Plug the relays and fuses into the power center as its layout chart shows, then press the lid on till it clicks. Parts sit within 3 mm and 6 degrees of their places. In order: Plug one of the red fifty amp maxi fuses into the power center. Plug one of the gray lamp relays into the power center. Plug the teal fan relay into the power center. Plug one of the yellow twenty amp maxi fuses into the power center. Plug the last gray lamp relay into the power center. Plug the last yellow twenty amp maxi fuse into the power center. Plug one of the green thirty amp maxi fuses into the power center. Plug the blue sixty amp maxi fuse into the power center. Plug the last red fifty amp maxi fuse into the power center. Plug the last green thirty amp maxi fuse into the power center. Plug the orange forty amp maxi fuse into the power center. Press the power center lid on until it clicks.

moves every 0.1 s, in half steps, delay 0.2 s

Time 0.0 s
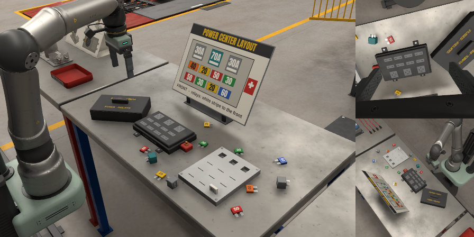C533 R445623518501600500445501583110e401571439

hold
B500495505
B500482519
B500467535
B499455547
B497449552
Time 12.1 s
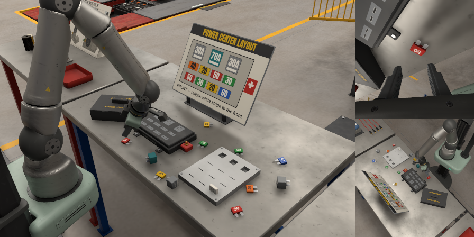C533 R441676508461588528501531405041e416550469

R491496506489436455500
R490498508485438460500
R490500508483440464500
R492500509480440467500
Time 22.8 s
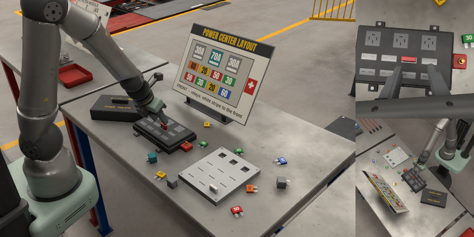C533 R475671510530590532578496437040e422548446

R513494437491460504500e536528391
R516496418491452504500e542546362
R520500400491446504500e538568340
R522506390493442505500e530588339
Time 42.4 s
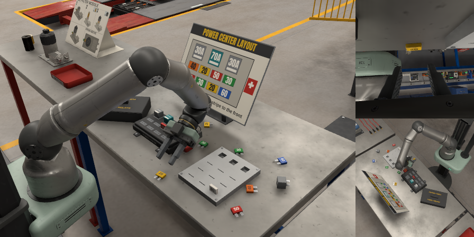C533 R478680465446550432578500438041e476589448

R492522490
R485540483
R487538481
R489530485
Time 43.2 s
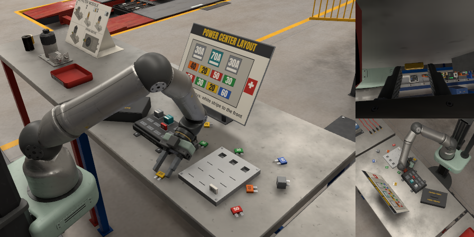C533 R475690460446550432578500438041e478593447

R498502500502500500460
hold
R498502500500500500500
hold
hold
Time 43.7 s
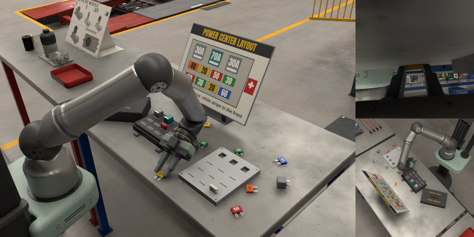C533 R475690460446550432578500438028e478593447

hold
R498490500
R498474502502500498500e490480490
R498454510508500489500e473454484
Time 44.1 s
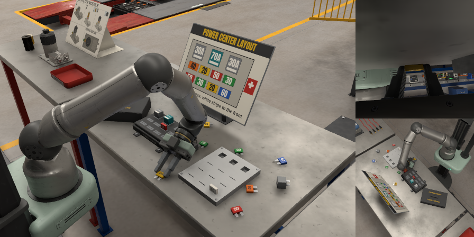C533 R474690460446550432578500438028e478593447

R497440524516500481500e451428482
R494442550531502465500e427406479
R493454576546502452500e406396479
R491464598549504449500e403406487
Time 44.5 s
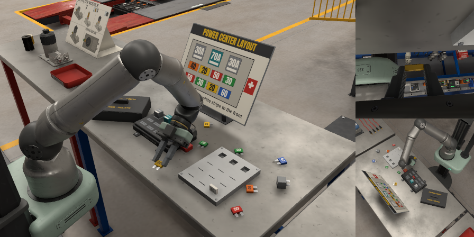C533 R474679465453563438578497438028e472583444

R488470610549506451500e409424498
R489478616548504454500e419440506
R489486616547504458500e428452512
R490492612547506460500e433462517
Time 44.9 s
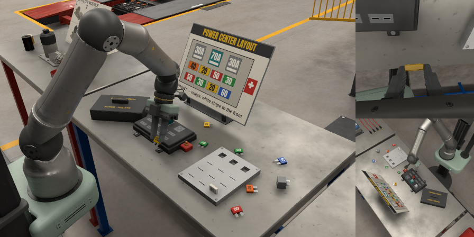C533 R471671490486595472574491433028e447559443

R489496604547506460500e435466520
R492502590544504462500
R495506575542504465500
R497508555536504473500
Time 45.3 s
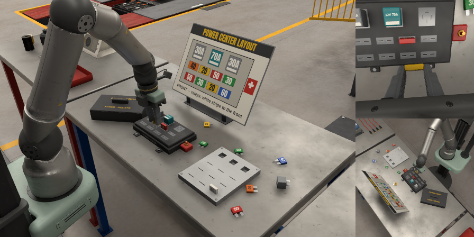C533 R469670510513599501569492428028e436553446

R496510538531502478500
R497510524522502484500
R495506515514502491500
R498506510510500492500
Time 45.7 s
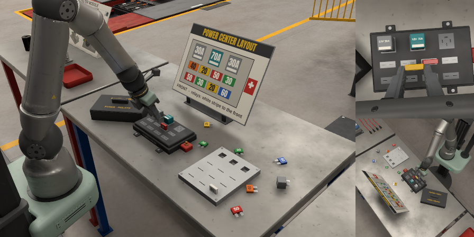C533 R469672522533591526566498425028e423549456

R501508506507500493500
R499510504505502497500
R499510504505500497500
R499512504
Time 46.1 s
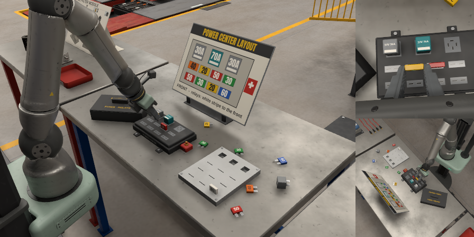C533 R468674523537587531565499424028e421549459

R500512502
R502510502
R500506500
hold
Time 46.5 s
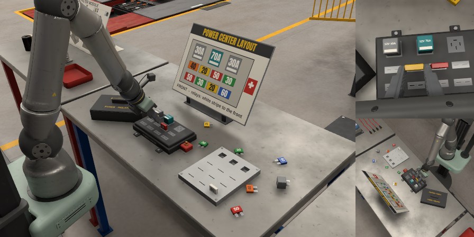C533 R468676524538587533566500425028e423549460

hold
hold
R502506502502502500500
R502510502
R502514500
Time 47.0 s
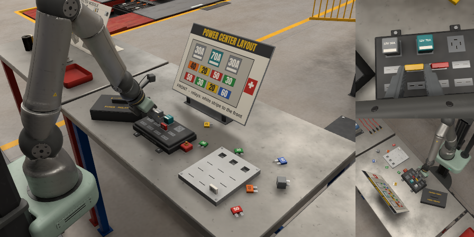C533 R468677524538587533566500425028e424550460

R500516498
hold
R500504500
hold
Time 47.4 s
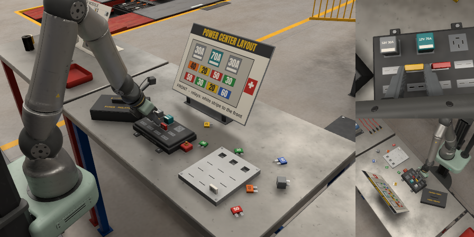C533 R468679524538586533565500424028e429552460

hold
R500510500
R500516502
R500520500
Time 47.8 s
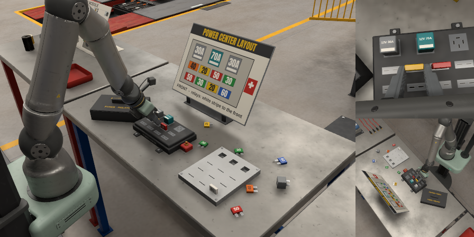C533 R468680524539586533565500424028e430552461

R500524500e522514511
R502522500e518512512
R500516500e513508507
R500516500497500504500
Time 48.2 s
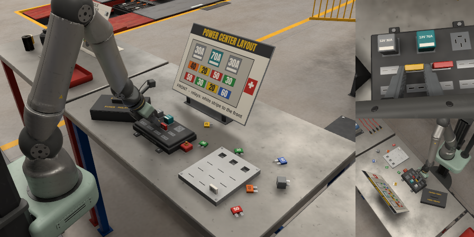C533 R468682524539586534565500424028e432553461

hold
hold
R500506500
R500498500
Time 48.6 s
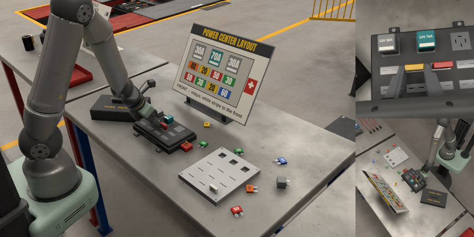C533 R468682524539586534565500424028e432553461

hold
R500496500
hold
hold
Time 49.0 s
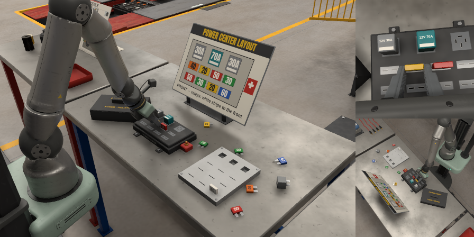C533 R468682524538587533565500424028e431553462

R500496500500500500510
R500496500500500500507
hold
hold
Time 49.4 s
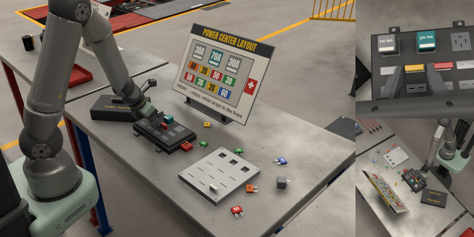C533 R468681524538587533565500424038e430552462

hold
hold
R498486498
R495470495
R498462489497494495500
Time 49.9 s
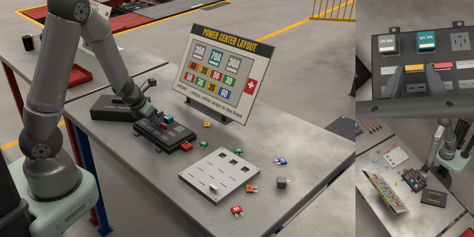C533 R468681524538587533565500424035e428552461

R507464487491486492500
R518472479484476487500
R531478469477466481505
R547486458471460480500
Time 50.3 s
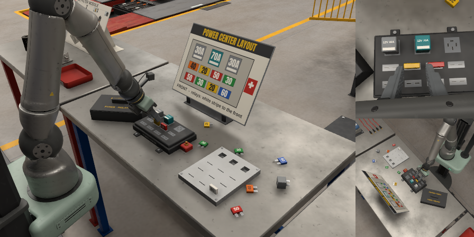C533 R469673522539586532571494429035e417548459

R559490449468456477500
R576492438464452476500
R588494428464452476500
R595498421465454479500
